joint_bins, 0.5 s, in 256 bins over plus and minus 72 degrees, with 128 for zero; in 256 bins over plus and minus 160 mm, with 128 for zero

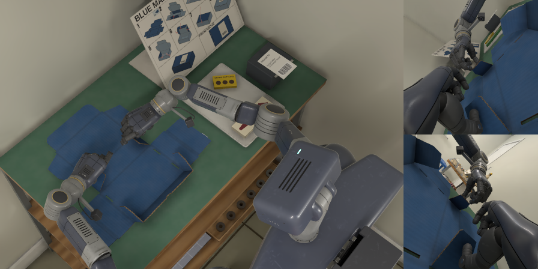R joints 22 67 -65 37 123 -64 -101, 664 -52 55, 29 45 -84, -2 88 47, 26, tips 16 18 106, 17 75 108, 6 43 74, -10 40 66, -22 39 60. L joints 23 60 -49 43 105 -68 -95, 660 73 56, 32 -44 -84, -2 88 -47, 26, tips 16 -18 107, 16 -75 108, 6 -44 74, -10 -40 66, -22 -39 60. Torso joints 499. Base. Camera -93 506 1604, 33 -40 -85, -75 -66 2

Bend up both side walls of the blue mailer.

145 142 119 131 124 105 140 68 128 128 128 128 128 128 128 128 128 128 128 128 128 128 128 145 141 122 131 122 102 141 70 128 128 128 128 128 128 128 128 128 128 128 128 128 128 128 128 128 128 128
